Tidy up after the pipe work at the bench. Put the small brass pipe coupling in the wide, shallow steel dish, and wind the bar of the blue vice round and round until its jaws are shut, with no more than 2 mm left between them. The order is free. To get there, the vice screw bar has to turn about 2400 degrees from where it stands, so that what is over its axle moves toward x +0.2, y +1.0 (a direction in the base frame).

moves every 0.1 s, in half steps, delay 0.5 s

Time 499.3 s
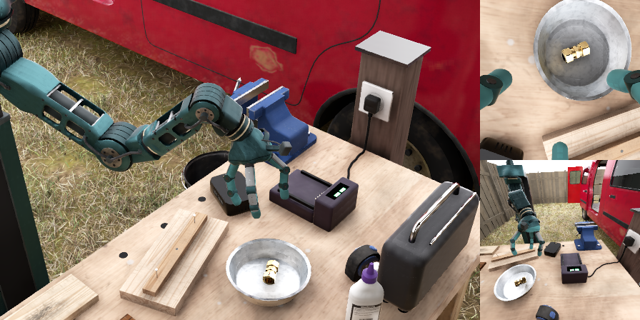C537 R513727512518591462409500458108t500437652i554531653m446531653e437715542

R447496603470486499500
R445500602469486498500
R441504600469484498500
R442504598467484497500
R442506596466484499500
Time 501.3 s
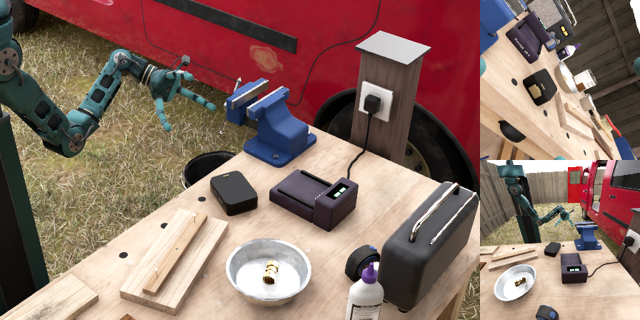C537 R470731614566504425435452441148t500415653i573542653m427542653e388746596

hold
Ri507504496m493504496
Ri516509490m483510490
R500500500i518511488m481511488
Ri517510488m483510488
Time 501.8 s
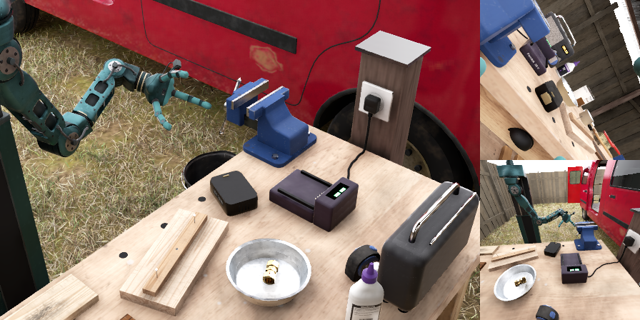C537 R467736623572496431438451439148t500415653i573542653m427542653e385746596

Ri514508488m487507489
Rm492505492
hold
hold
hold
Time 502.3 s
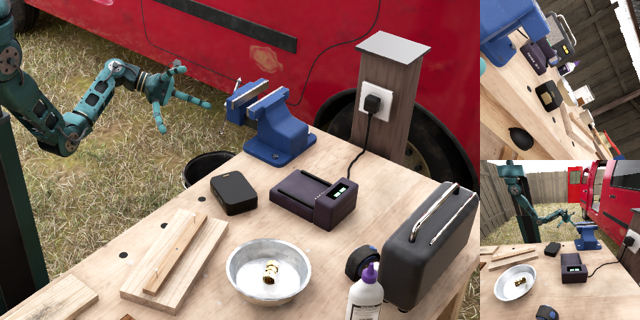C537 R467736623572496431438451439148t500415653i590552642m409553642e385746596

R519490491
R539480481
R553468485
R554462499
R554462522
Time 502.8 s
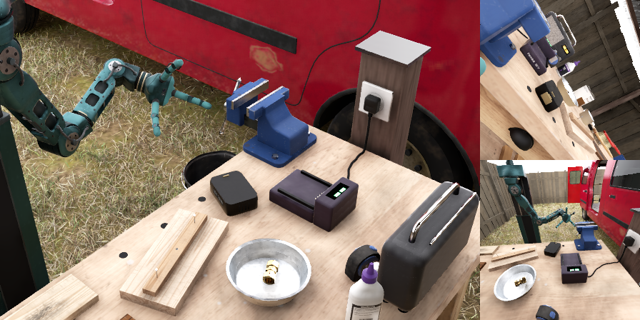C537 R467736623572496431438451439148t500415652i599557634m401557634e385746596

R552470542
R555488560
R560510568
R557542561
R550568553t500495498
